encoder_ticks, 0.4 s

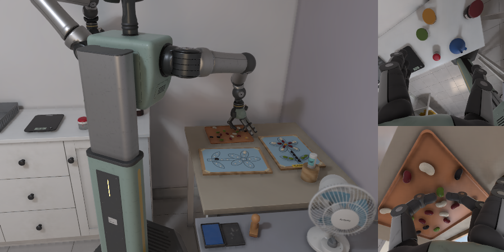R joints 83 30 -121 61 -59 8 -133, 608 -322 16, -1 -6 -100, -19 -98 6, 16, tips 0 -17 128, 23 102 129, 0 16 130, -23 102 130. L joints 14 134 -5 126 -70 41 -144, 341 444 427, 0 0 -100, 0 -100 0, 126, tips 0 76 145, 23 -74 147, 0 -74 147, -23 -74 147. Torso joints 777. Base. Camera -990 -733 839, 82 37 -44, 42 -91 1
2988,2388,672,2740,1381,2140,530,16,0,-17,128,23,102,129,0,16,130,-23,102,130,2203,3576,1988,3482,1254,2509,409,126,0,76,145,23,-74,147,0,-74,147,-23,-74,147,777,0,0,2048

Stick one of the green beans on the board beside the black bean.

2971,2373,667,2717,1388,2139,530,16,0,-17,129,23,102,130,0,16,130,-23,102,130,2203,3576,1988,3482,1253,2509,409,126,0,76,145,23,-74,147,0,-74,147,-23,-74,147,777,0,0,2048
